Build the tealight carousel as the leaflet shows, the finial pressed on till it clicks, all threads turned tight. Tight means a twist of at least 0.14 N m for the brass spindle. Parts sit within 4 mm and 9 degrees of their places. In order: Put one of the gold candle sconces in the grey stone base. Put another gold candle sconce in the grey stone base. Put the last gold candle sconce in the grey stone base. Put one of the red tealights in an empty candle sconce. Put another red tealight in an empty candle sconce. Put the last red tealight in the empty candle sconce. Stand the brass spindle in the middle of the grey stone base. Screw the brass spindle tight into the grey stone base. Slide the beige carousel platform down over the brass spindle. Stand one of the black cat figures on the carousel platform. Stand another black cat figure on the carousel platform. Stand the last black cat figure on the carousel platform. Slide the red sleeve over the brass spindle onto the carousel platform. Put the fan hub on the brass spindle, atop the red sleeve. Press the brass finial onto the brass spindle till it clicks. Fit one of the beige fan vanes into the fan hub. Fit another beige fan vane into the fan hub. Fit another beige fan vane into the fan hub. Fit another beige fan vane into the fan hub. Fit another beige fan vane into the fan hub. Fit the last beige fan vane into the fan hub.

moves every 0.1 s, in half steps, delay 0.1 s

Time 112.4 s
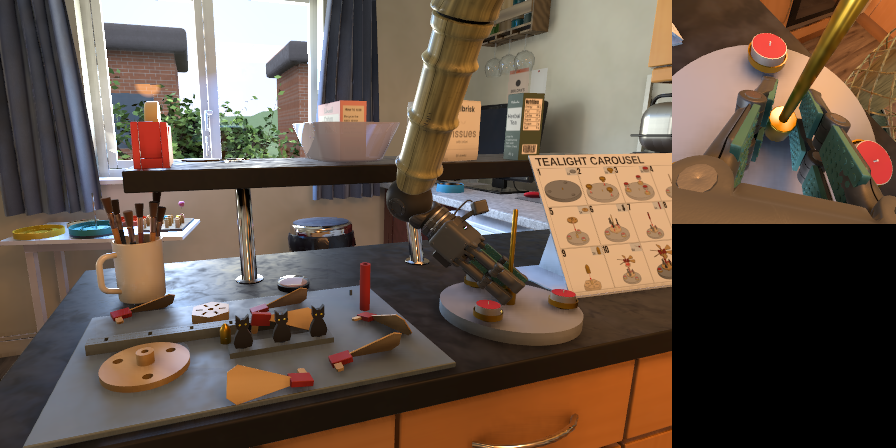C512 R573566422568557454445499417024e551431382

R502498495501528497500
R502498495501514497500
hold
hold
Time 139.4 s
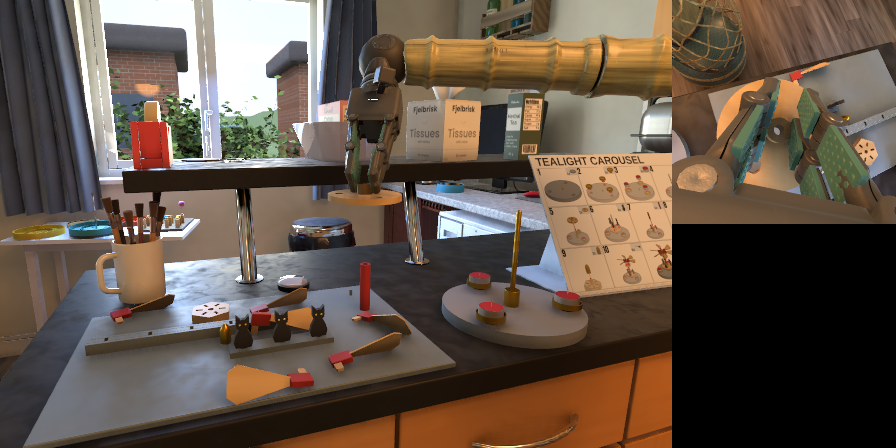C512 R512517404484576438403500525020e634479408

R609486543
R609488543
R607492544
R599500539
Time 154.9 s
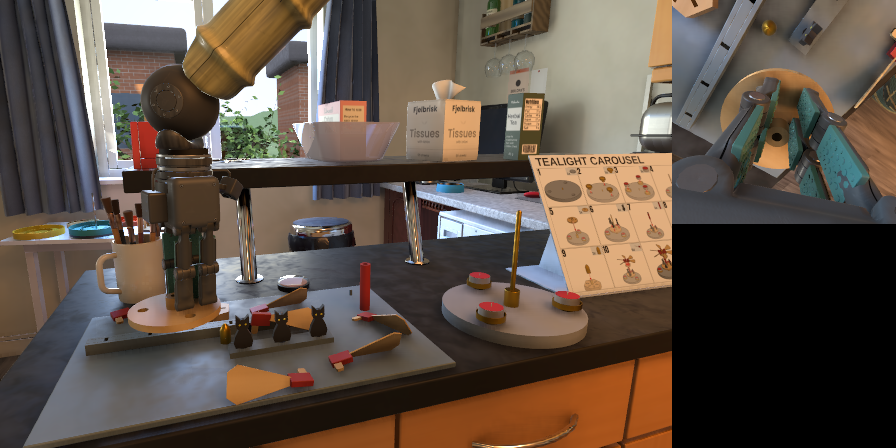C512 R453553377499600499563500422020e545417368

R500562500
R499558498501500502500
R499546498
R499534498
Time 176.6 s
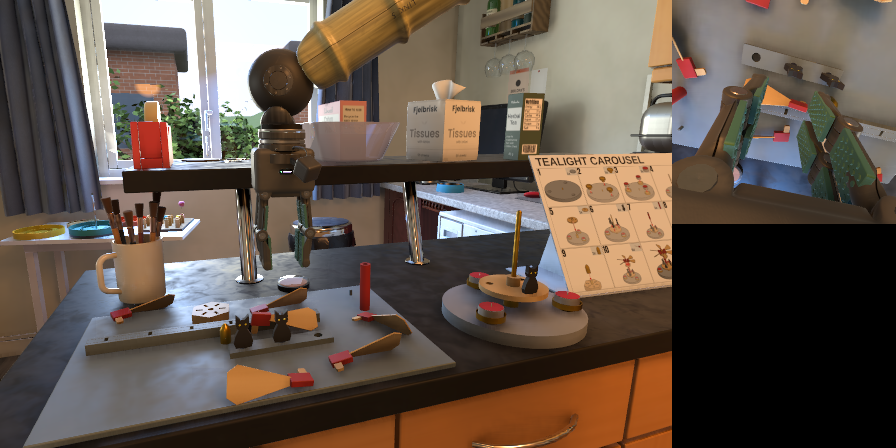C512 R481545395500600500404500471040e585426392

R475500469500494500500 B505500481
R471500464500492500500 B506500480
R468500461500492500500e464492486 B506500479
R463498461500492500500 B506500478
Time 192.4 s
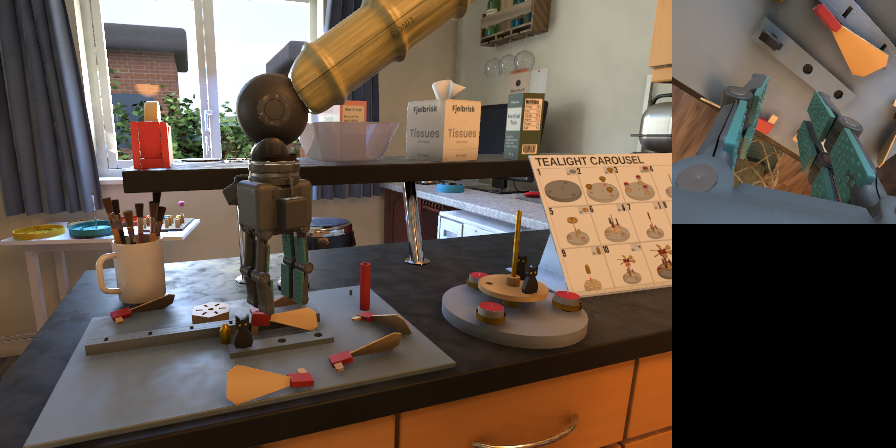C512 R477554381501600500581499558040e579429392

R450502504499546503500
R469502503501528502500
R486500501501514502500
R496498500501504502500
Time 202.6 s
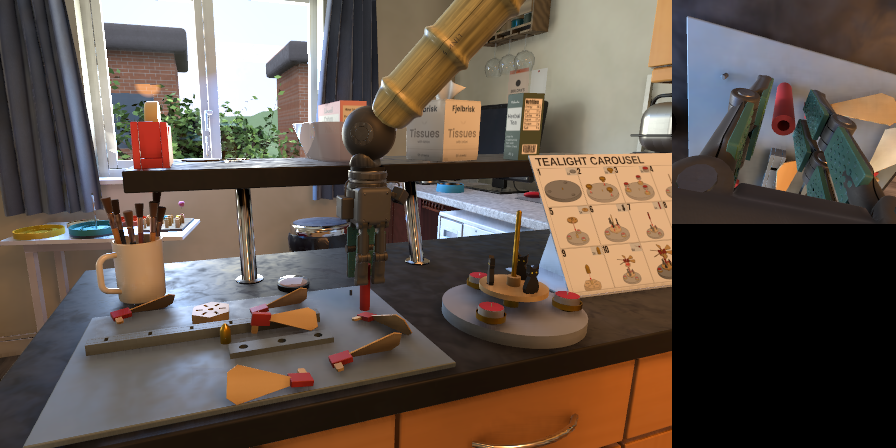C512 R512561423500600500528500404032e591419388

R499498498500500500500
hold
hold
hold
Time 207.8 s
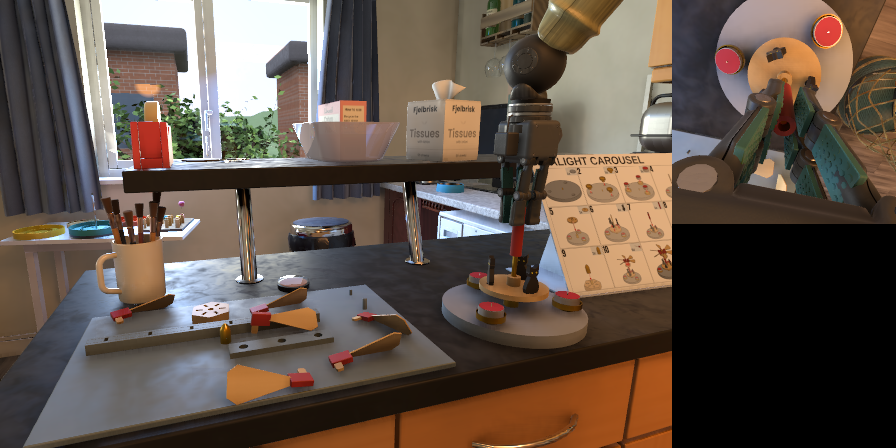C512 R574536419500600499528499404013e630388360

R501538497
R501524497
R499510496
R499502496
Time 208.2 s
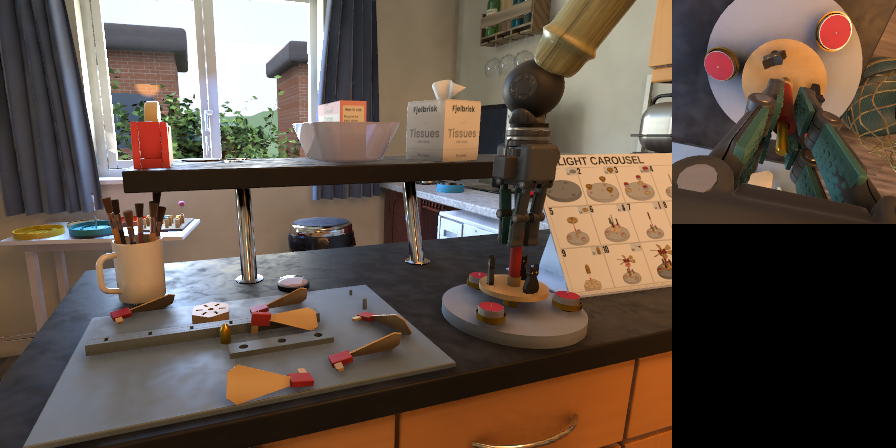C512 R574544419500600499528499404013e627391365

hold
hold
R499500498500500500519
hold
hold
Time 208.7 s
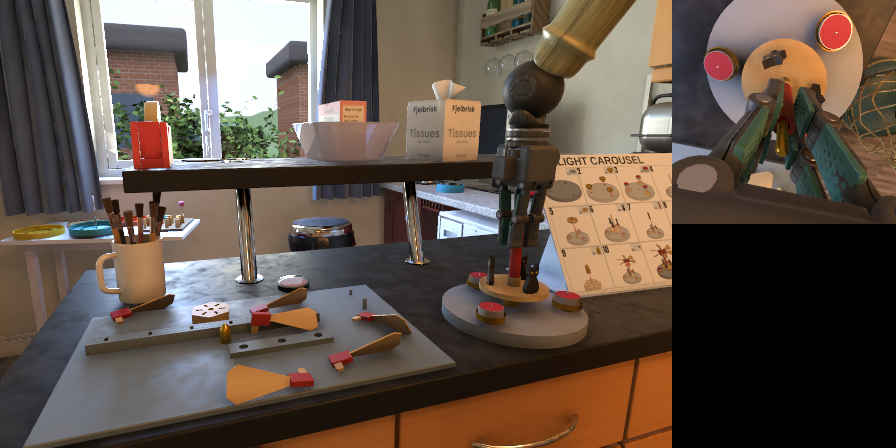C512 R574544419500600499528499404014e626391365

hold
R499488498
R499468498
R499438498
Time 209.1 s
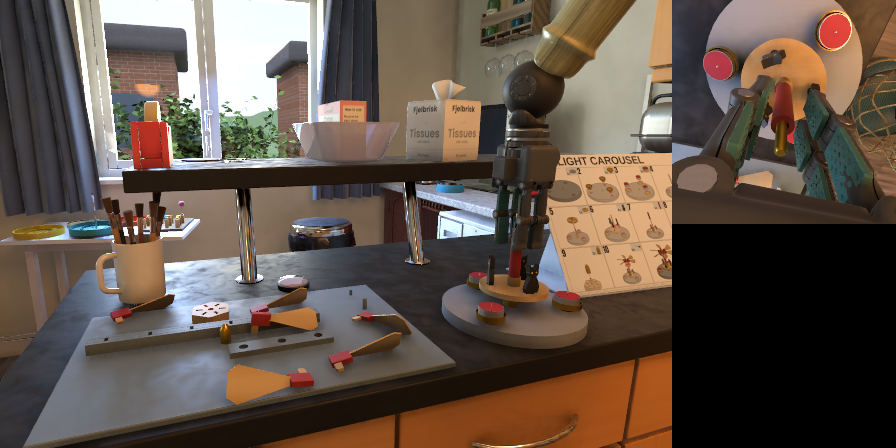C512 R574543419500600499528499404032e627391365

R499408498
R473418498500492500540
R428462496502476499500
R392504497504466499500e437510525
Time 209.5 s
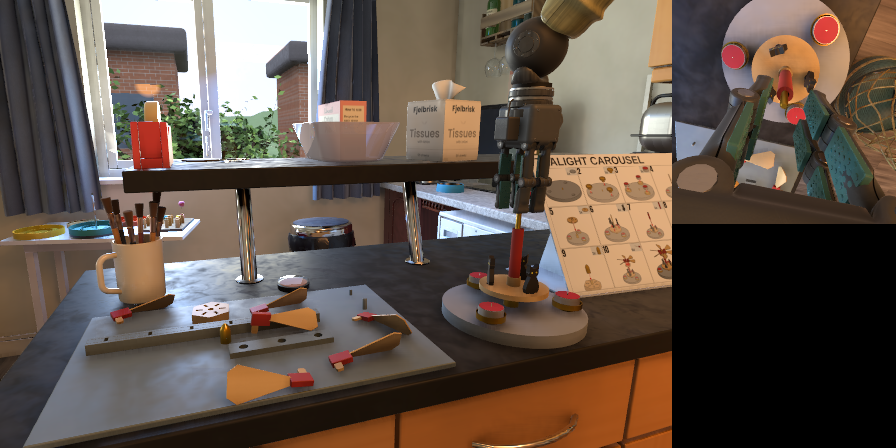C512 R572527418500600500531500405033e633386356

R379528498504462500500e421518535
R381534493504460500500
R385534491505460502500
R383536492505460502500
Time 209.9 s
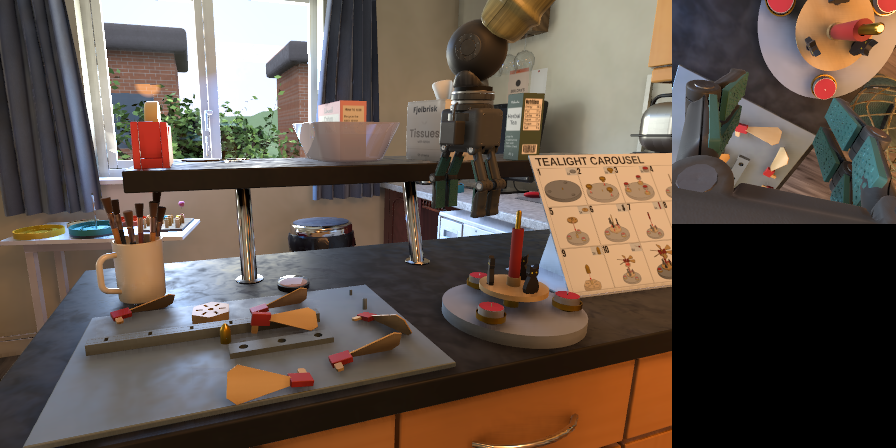C512 R548531418500600502556502417072e617389363

R380536495506460500500
R379536494506460500500
R380536491506460500500
R383536492507460502500
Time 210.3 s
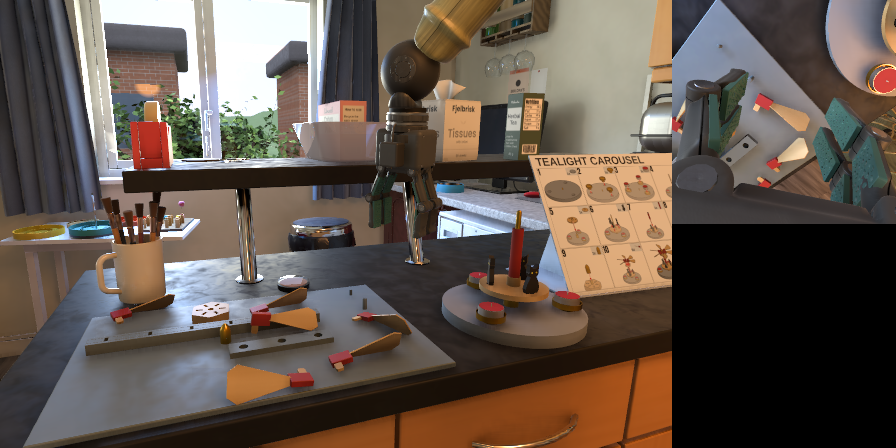C512 R522539417500600506578504437072e598397370

R382536495506460500500
R382536495506460500500
R381536493506460500500e413550513
R381536493506460500500e413552508
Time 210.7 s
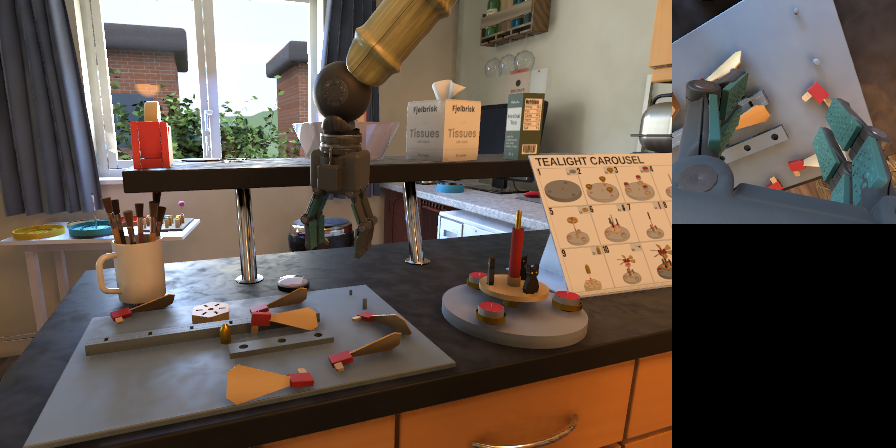C512 R497547415499600510593505464072e579407375

R381536493506460498500
R382536495507462497500
R382536495507462497500
R388534493507462497500
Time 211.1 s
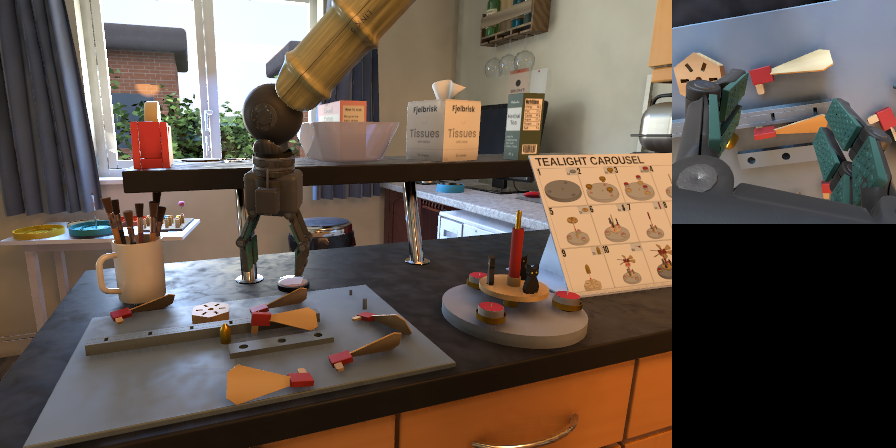C512 R471554414498599513600503492072e560419377

R401530494506466498500
R421524496504474500500
R448518499504482500500
R471508498504490500500
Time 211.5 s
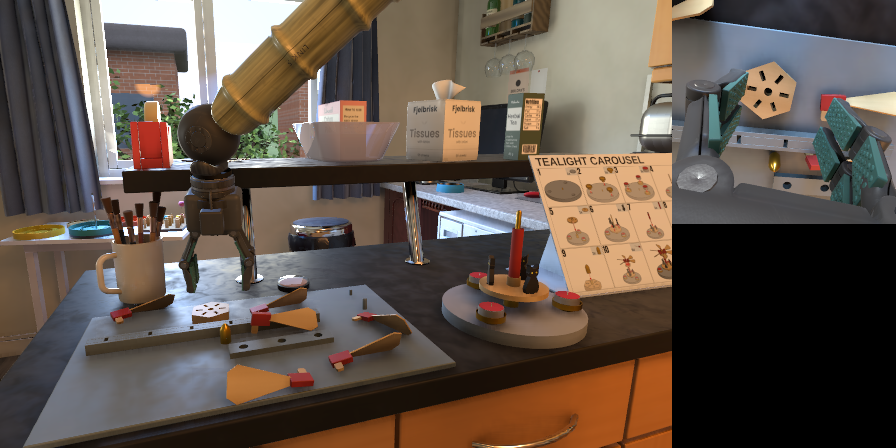C512 R450561413497599515599500517072e546433377

R489502498503496501500
hold
hold
hold
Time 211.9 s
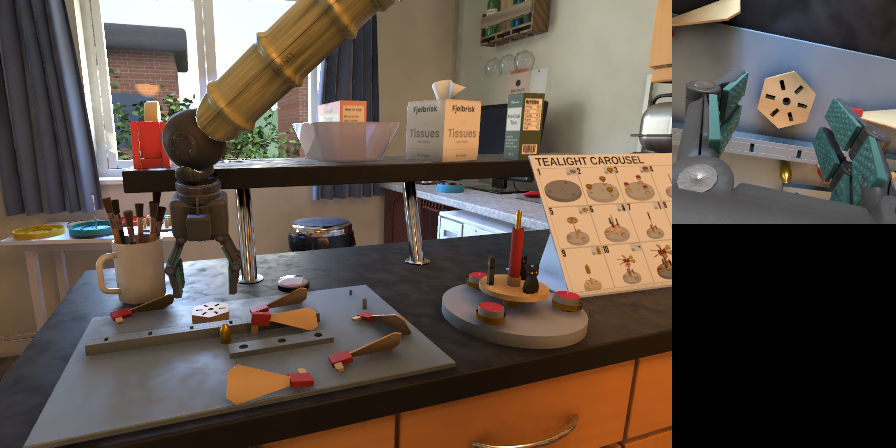C512 R446562412497599517598500522072e543435376

hold
R503514501
R505530502e492512501
R505540502e487518501
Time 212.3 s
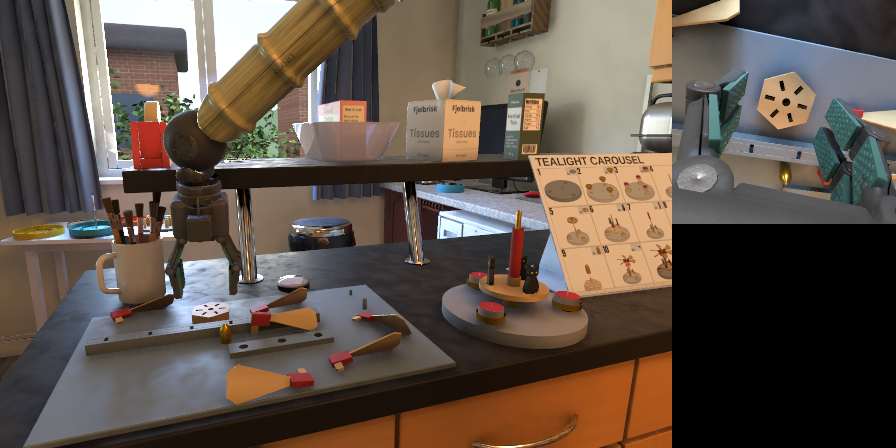C512 R446563413496598517598500522072e543436376

R502540499e488520503
R499532498e490518502
R500520500
R502512499
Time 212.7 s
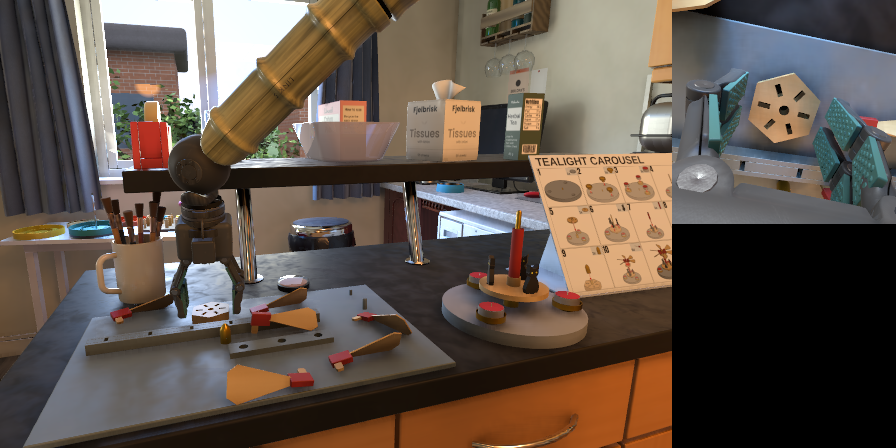C512 R447572413496599517598500522072e540440377

hold
hold
R499498498500500500460
R499498498500500500460
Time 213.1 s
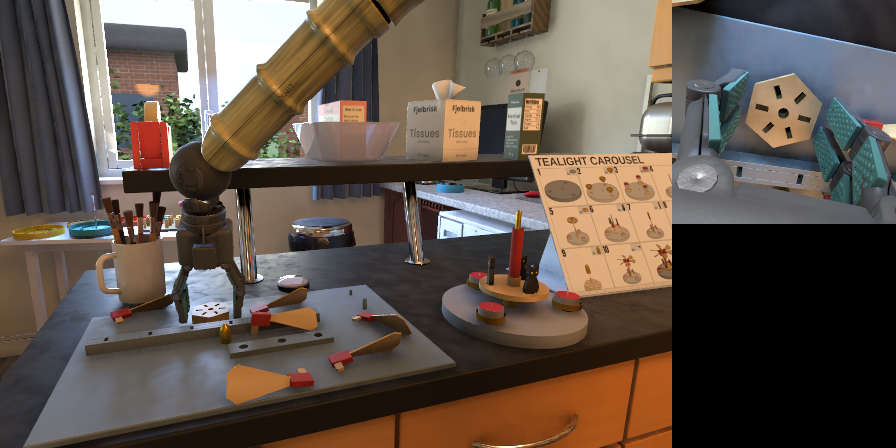C512 R447573413496599517598500522072e540441377

R500500500500500500460
R500500500500500500460
R500500500500500500490
R500500500500500500490
R500500500500500500490
hold
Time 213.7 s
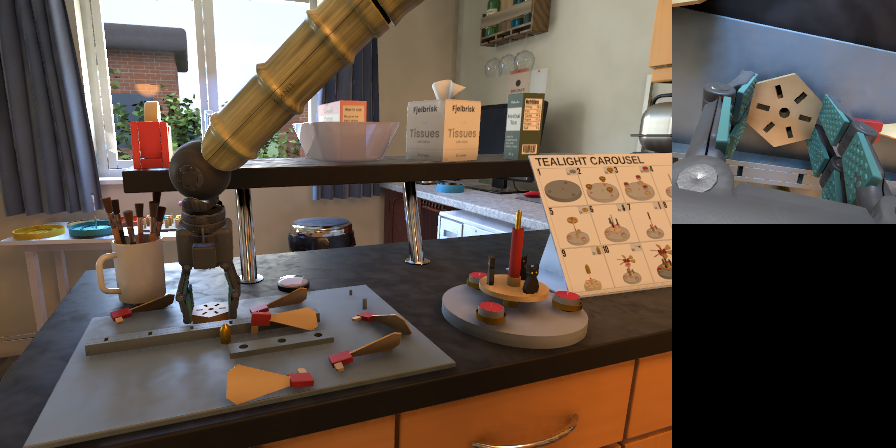C512 R447573413496599517598500522057e540441377

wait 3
R501480497
R508460499
R534444500500508500500
R566440500498516501500
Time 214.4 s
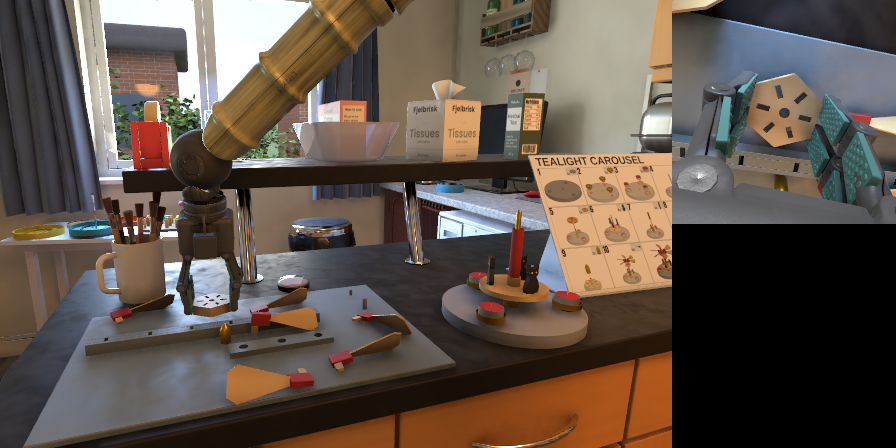C512 R448569413496598517598500522057e542438377

R592442500497522499500
R608450501497526499500e568424493
R612454501497526499500e571426489
R611454499497526497500
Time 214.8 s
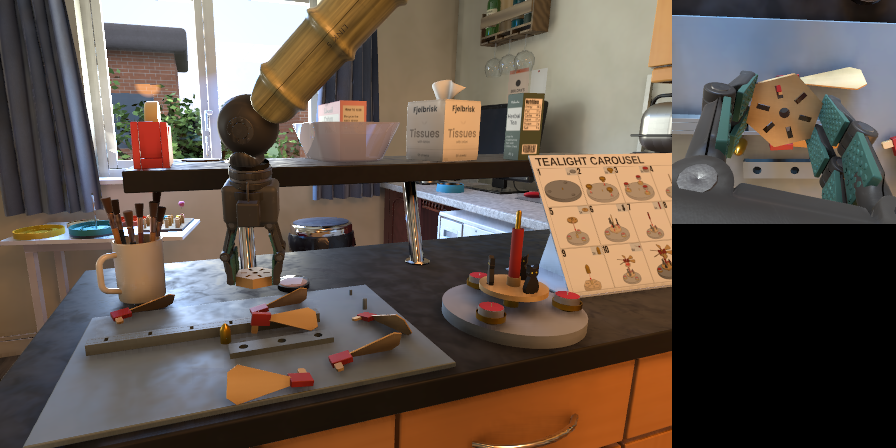C512 R469556413498599517600501504057e555422376

R613454499497528497500
R614454500497528499500
R612454501499526498500
R612454501499526496500
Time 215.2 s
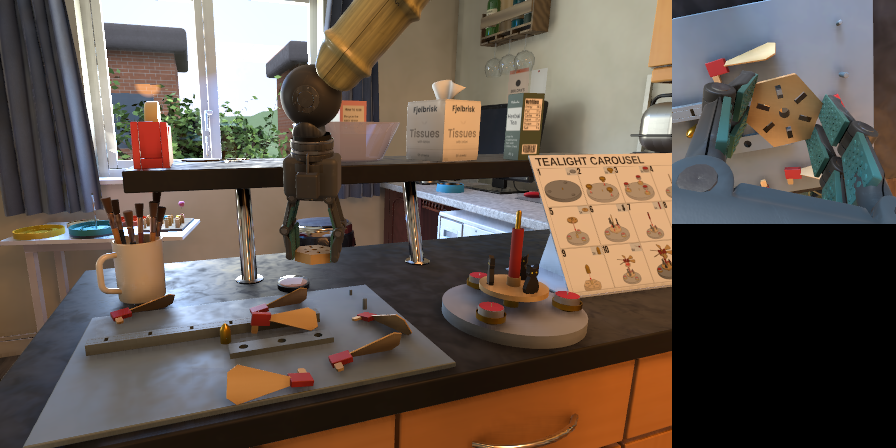C512 R493546413502599515599501484057e573408373

R612454501499528496500e574446471
R612454501499528498500
R613452499499526498500
R613452499500526496500
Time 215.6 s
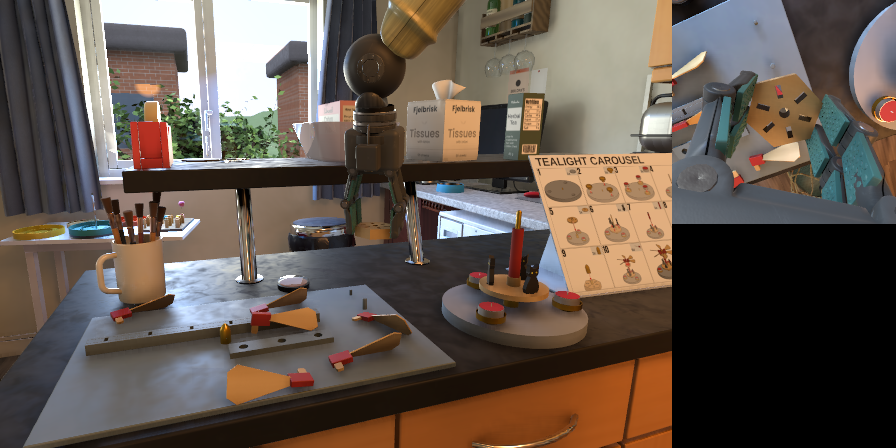C512 R518536414505599514593500465057e590396367

R614454500500528496500
R612454501501528497500
R612454501501528497500
R612456501501526497500e571466451
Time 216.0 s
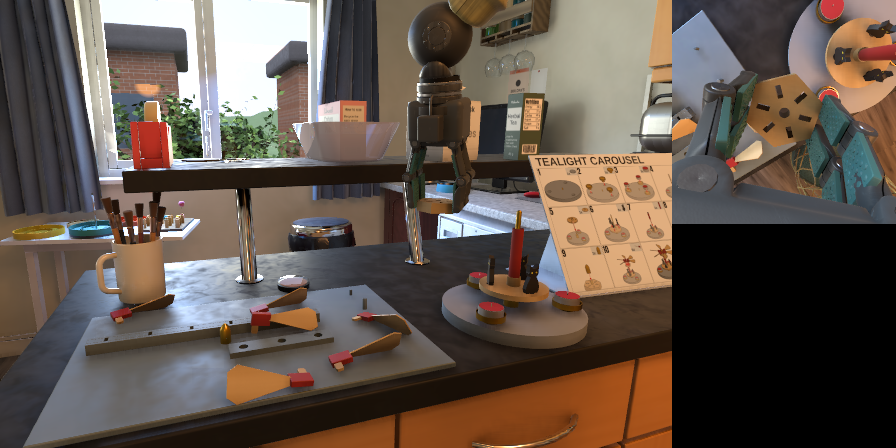C512 R542526414509599514584500447057e609386359

R603466500501524497500
R588478500500522496500
R554504500500514496500
R520524501
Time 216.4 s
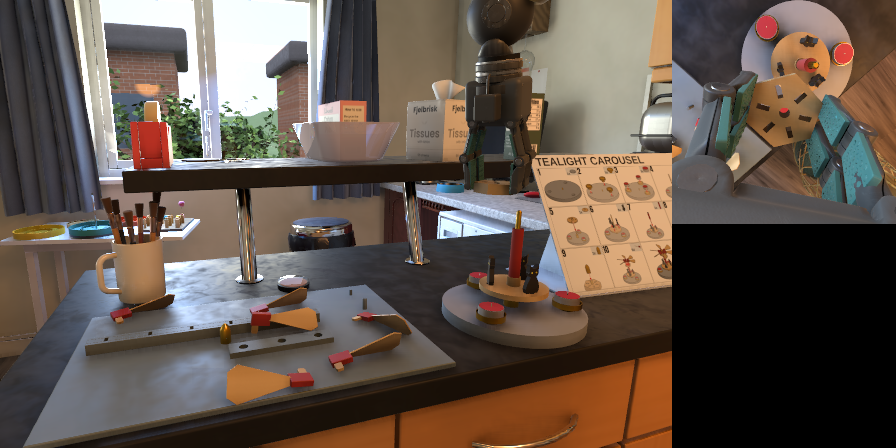C512 R563520414512598513574499433057e623381350

R503524501
R498512501
hold
hold
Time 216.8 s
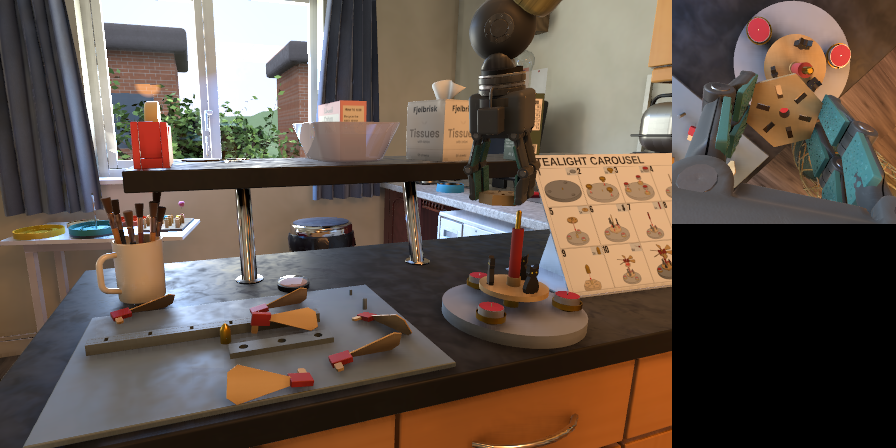C512 R564524414513598513574499432057e621381351

hold
hold
hold
R516502507
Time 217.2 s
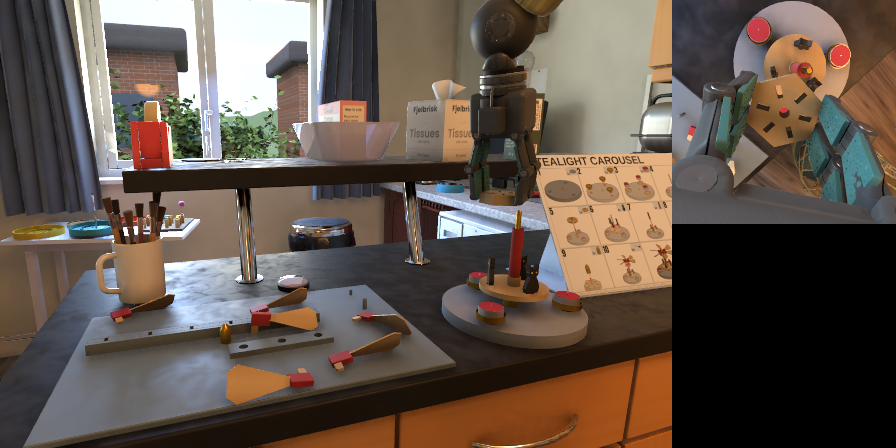C512 R564524414513598513574499432057e621381351

R531504514
R537506518
R537508518
R526508511
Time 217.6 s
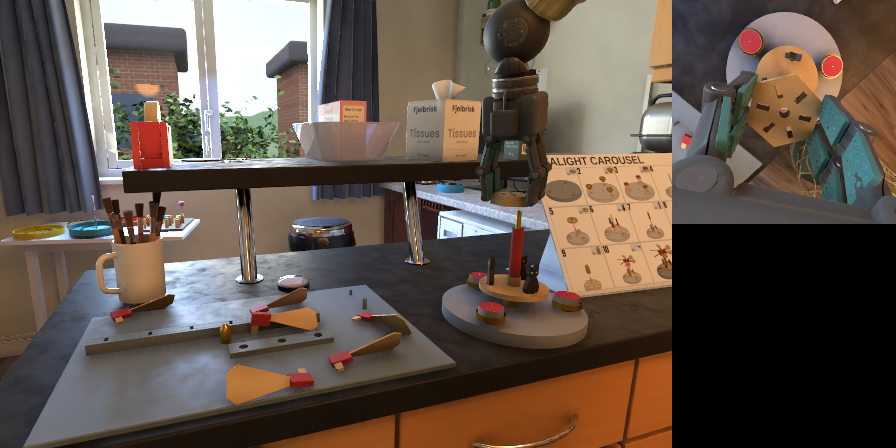C512 R570525417513598512574499432057e625382352

R515510505
R507514502
R503518501
R500520500
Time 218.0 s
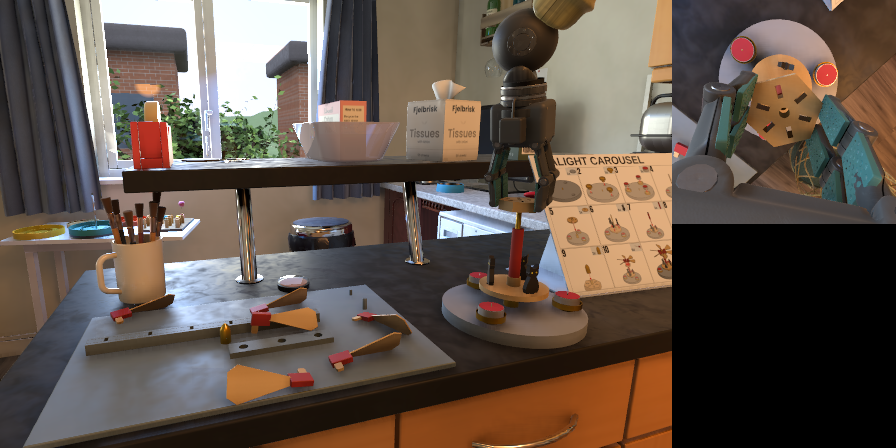C512 R574528418513598513574499432057e627383354

R499520498
R499520498
R497520499
R497518499
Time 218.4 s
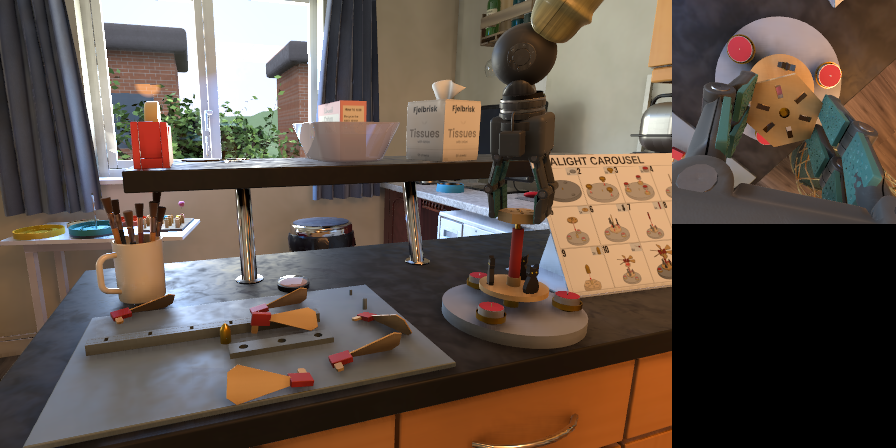C512 R574533418513598513574499432057e624385356

R500516500
hold
R499502498
hold
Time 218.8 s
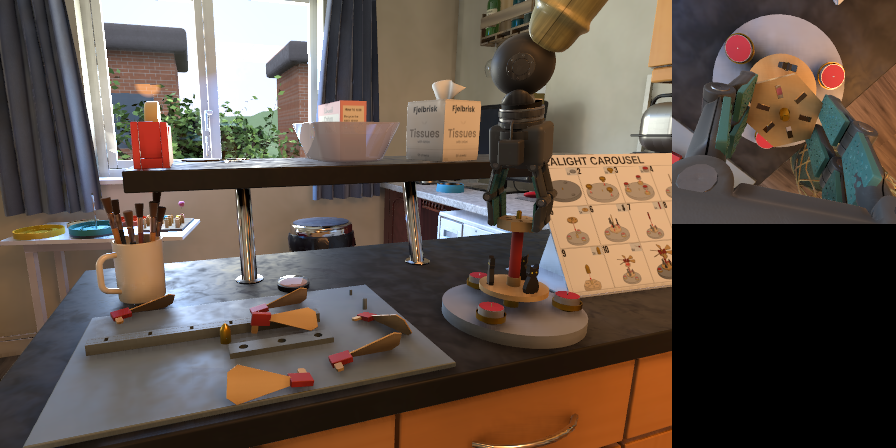C512 R574535418513598513574499432057e622386358

hold
R500500500500500500514
hold
hold
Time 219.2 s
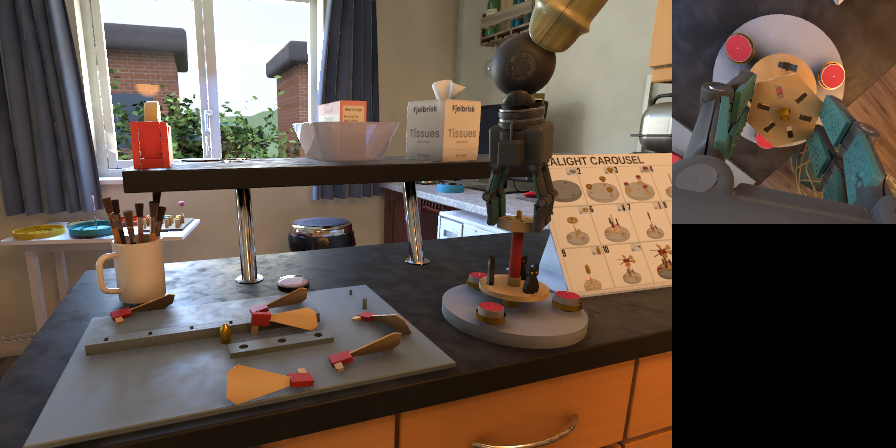C512 R574535418513598513574499432067e622385358

R499500498
R499496498
R499480498
R497462499500498500484
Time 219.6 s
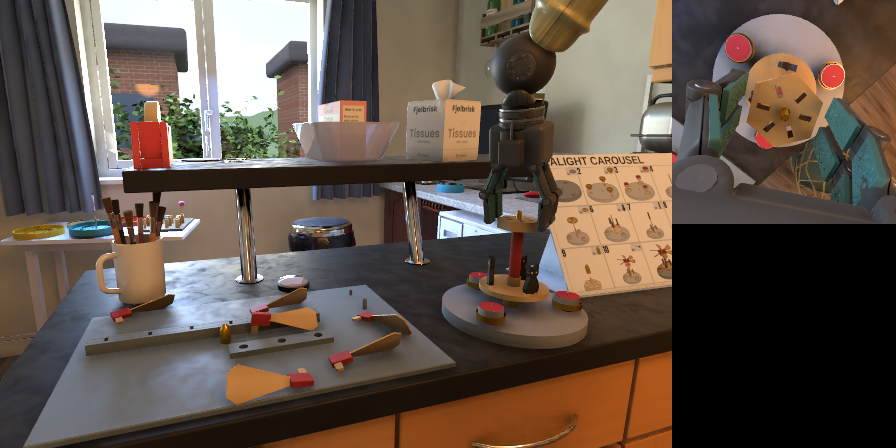C512 R574535418513598513574499432072e622385358

R483448494498494501500
R461450489496486500500
R429482483492476497500
R400518475490466495500
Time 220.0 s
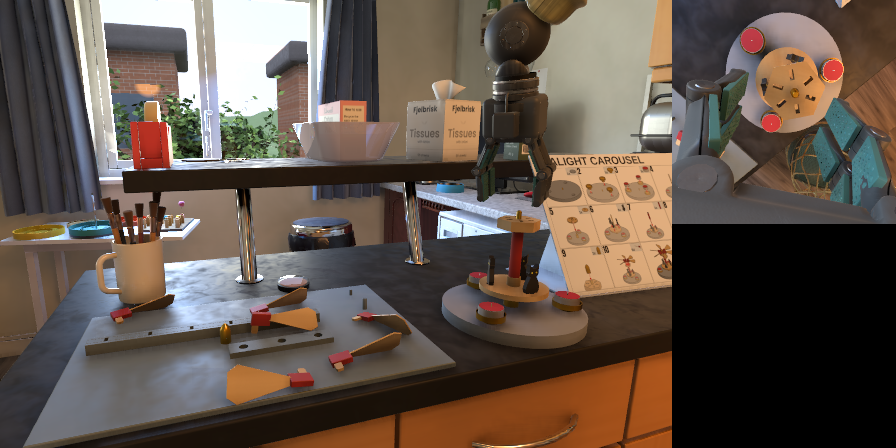C512 R568525417512599512579497439072e627384354

R387538474488462496500
R388540471486462497500e436538555
R391536470487462499500e434542552
R390536470487460501500e436546551
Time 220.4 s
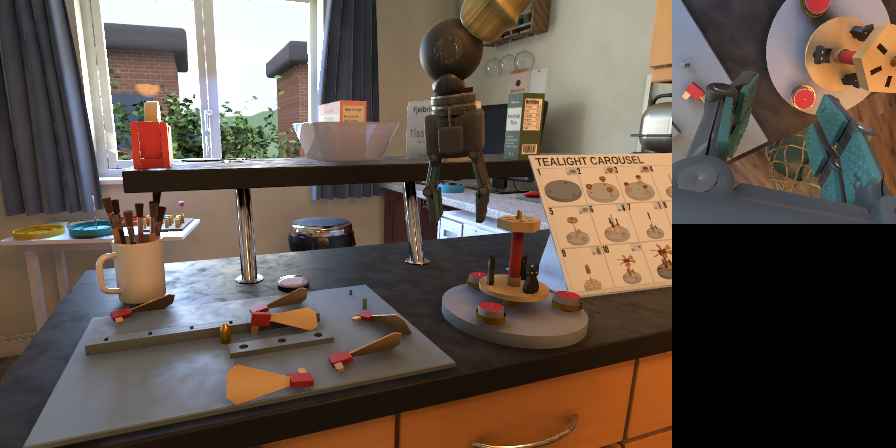C512 R544532411514599506592489463056e615390364

R388536471487460501500
R388538471487462501500
R388538471486462503500
R388536471486460503500
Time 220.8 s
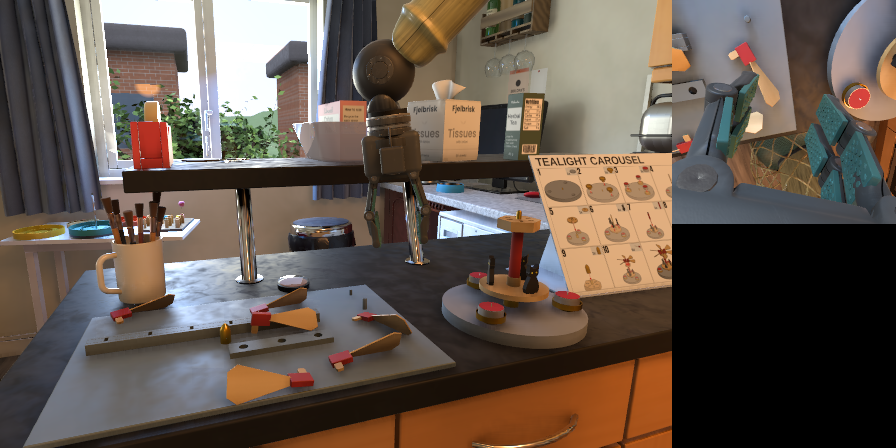C512 R520540405514599500599486493056e599400374

R390536470488460503500
R390538470489462504500
R388538471487462505500e422564526
R388538471487460505500
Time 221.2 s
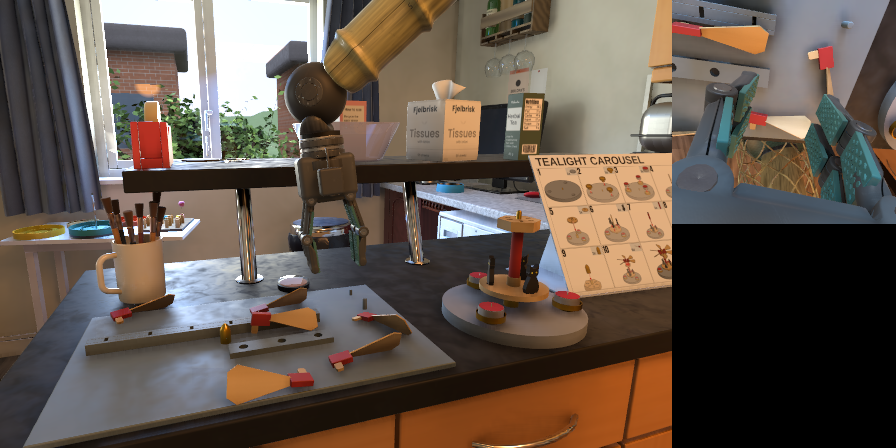C512 R496548399513599494597489523056e583414382

R388538471487460505500
R391538470487462505500
R402534474490466506500
R416528477492472507500
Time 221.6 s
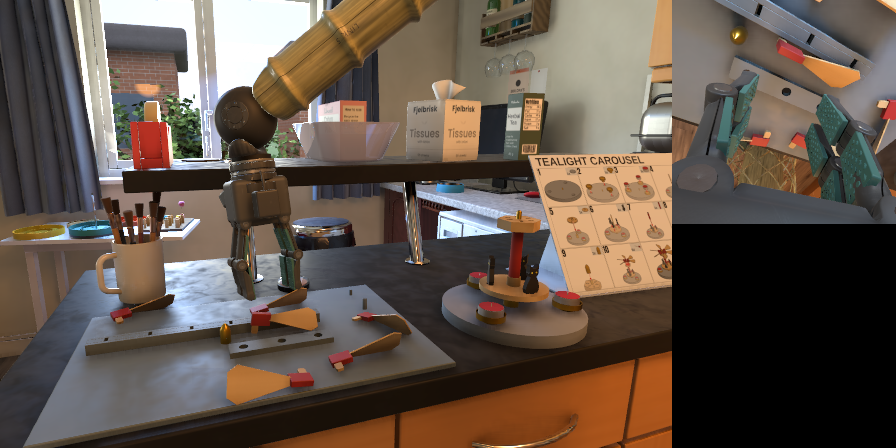C512 R472556392513598487586495551056e565429386

R440520483494480507500
R461514489495486504500
R481506497
R495502498
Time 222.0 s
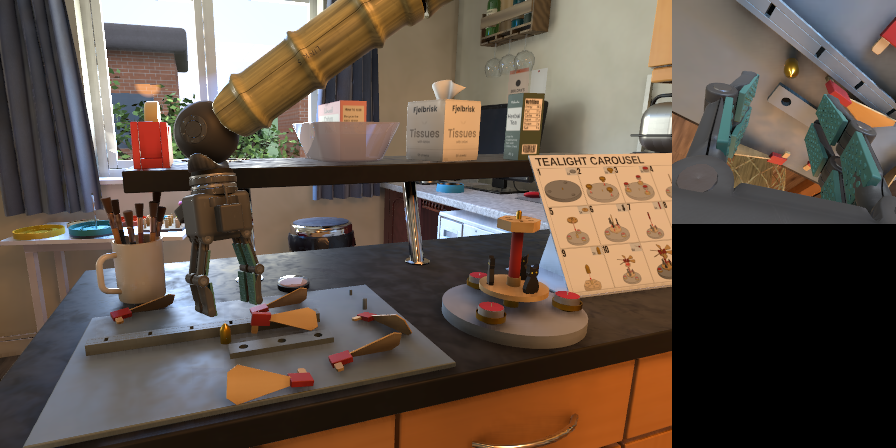C512 R460560389512598485578500563056e556439387

R499500498
hold
R500502500500500500469
R503518501
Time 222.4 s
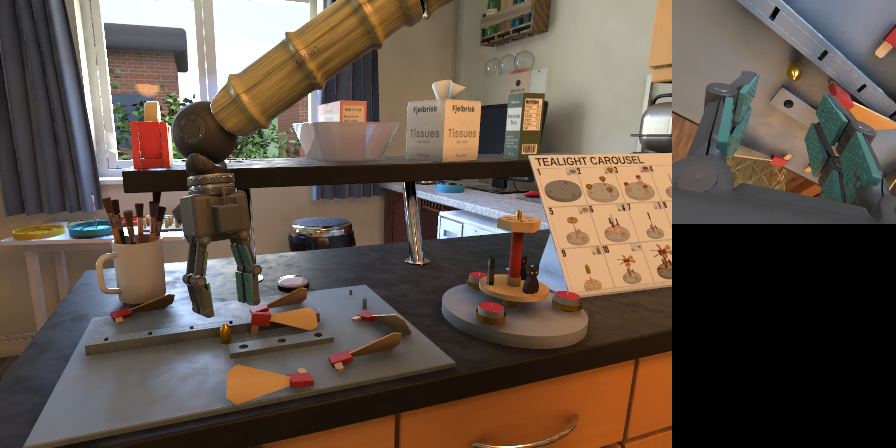C512 R460560389512598485578500563055e555439387

R505534502
R504544500e487518501
R500546500
R497536499
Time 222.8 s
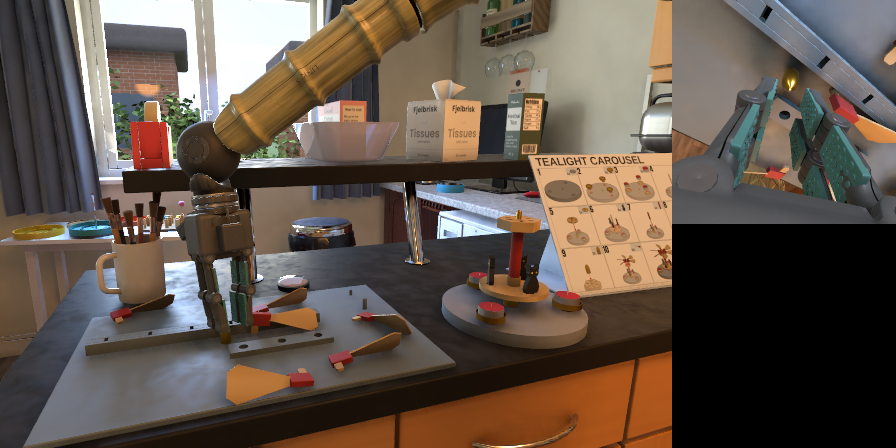C512 R461567390512598485578500563025e554442387

R500526500
R502514499
hold
R500498500
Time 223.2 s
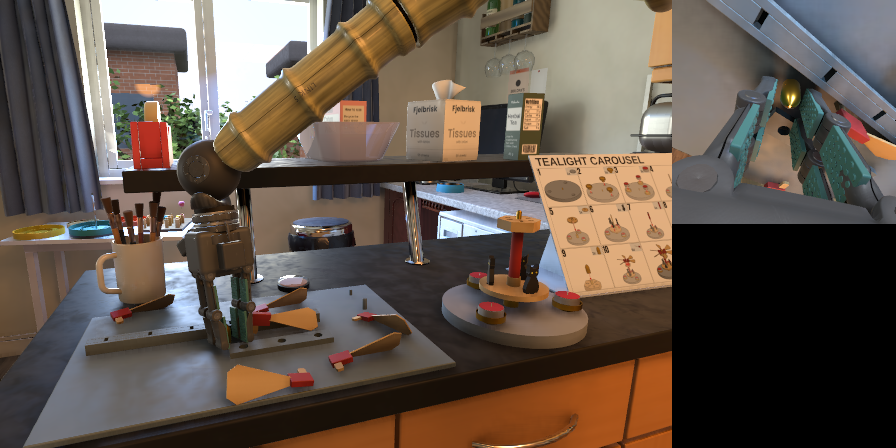C512 R461572390512598484578500563025e552446388

R500498500502500499475
hold
hold
hold
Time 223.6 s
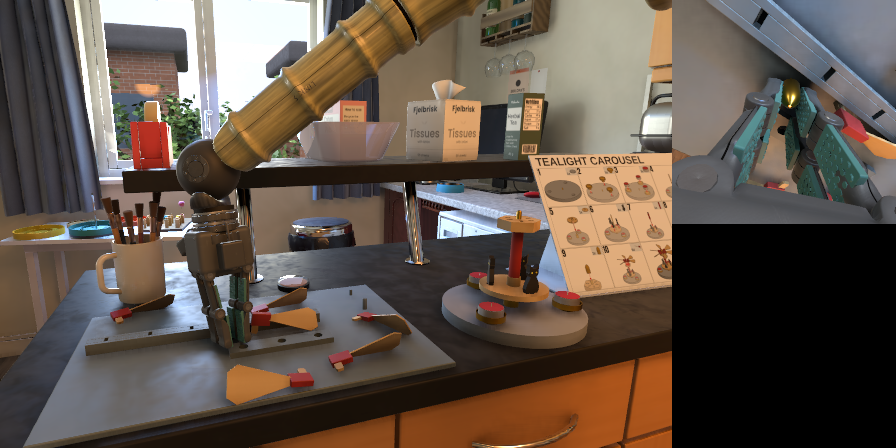C512 R461572390512598485578500563015e552446387

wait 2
R500480500
R506458500
R533442507501498502500
R565440511
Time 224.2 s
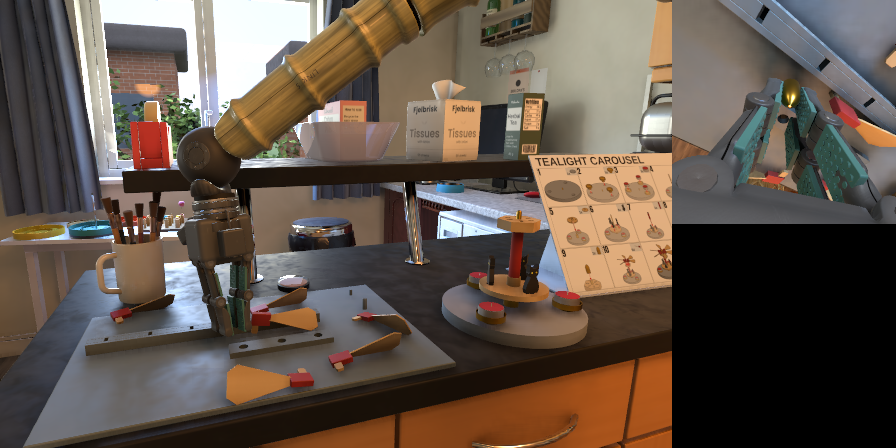C512 R462567390512598486578500563015e553443387

R591444518498498501500
R605452521497496499500
R610456523499496498500e599454513
R612456523501496497500e602454507
